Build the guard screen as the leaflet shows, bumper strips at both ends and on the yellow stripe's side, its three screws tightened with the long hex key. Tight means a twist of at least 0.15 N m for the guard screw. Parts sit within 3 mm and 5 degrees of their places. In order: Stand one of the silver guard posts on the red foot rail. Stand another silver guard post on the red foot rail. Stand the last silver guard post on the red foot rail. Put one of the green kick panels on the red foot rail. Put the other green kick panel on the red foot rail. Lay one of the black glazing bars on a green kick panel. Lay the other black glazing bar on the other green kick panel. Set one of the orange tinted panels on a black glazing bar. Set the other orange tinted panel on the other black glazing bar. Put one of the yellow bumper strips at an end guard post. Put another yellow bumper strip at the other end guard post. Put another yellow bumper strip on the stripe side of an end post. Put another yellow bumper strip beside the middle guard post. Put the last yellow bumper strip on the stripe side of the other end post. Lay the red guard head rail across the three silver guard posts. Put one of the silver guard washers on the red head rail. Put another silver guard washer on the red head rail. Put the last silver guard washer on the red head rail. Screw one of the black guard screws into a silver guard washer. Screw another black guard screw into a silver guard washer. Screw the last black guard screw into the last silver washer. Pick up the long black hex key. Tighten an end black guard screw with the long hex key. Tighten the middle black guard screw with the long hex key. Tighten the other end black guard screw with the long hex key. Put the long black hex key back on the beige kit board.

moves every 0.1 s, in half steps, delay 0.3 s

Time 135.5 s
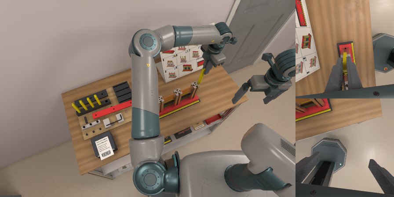C562 R604679336500600500600500499128e686630332 L568698392503600502540500408011e488616359

hold
L498512498
L498530498
L498560498
L498582498
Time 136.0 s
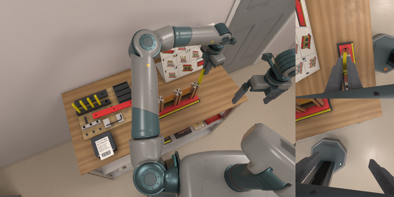C562 R604679336500600500600500499128e686630332 L568699392503600502540500408011e488616359

L498598498
L498602496
L498602496e510554516
L498594498502500498500
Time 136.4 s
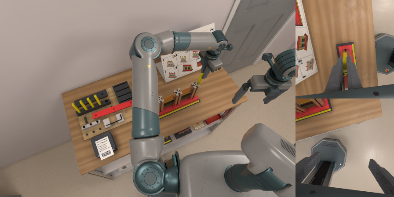C562 R604679336500600500600500499128e686630332 L568710392503600501540500408011e488622361

L498570498
L498546498
L498526498
L498516498
